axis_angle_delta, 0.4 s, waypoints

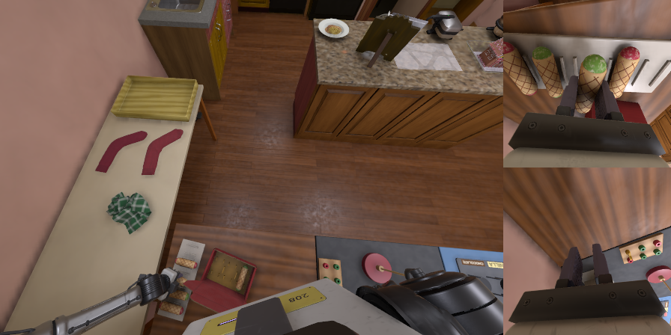R -138 -41 1107, 2 3 -100, 81 -59 0, 20. L 116 360 931, -7 -10 -99, 80 -60 0, 29. Base. Camera 214 -15 1805, 35 -10 -93, -26 -96 0

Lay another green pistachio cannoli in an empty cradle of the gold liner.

right position: 0.0 0.0 0.0
left position: 4.6 1.4 6.7; rotation: -0.01 0.00 -1.00 24.5; gripper: 2.8
base: 0.0 0.0 0.0
